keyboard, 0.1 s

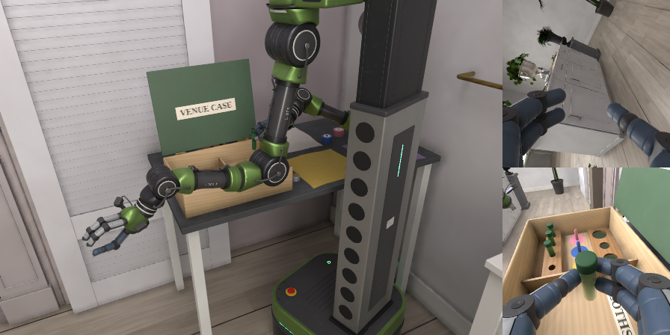R -5 546 1286, -87 42 -24, -27 0 96, 11, tips 0 -13 145, 12 15 146, -12 15 146. L -428 610 764, -74 22 -63, -5 93 37, 44, tips 0 31 146, 12 -30 147, -12 -30 146. Base. Camera 715, -2 46 89, 100 4 0

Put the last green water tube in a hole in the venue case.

R> a11 f5 s17 q3 l1 x11
